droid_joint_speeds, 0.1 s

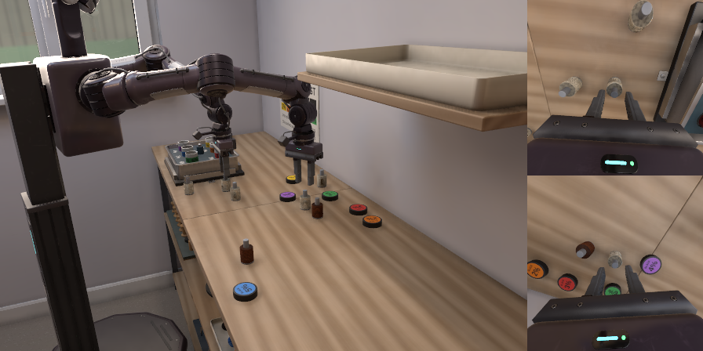R joints 103 44 -124 61 -73 19 92, 580 -415 97, 0 -1 -100, -27 96 -1, 36. L joints 100 -11 -114 72 -68 17 160, 465 -106 74, 0 0 -100, 24 97 0, 36. Torso joints 731. Base. Camera -225 -1463 587, 50 80 -33, 84 -55 -6

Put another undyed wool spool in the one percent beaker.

[0.00, 0.00, 0.00, 0.00, 0.00, 0.00, 0.00, 0.67, -0.04, 0.00, -0.03, -0.03, 0.02, -0.02, -0.02, 0.67, 0.000, 0.000, 0.000, 0.00]
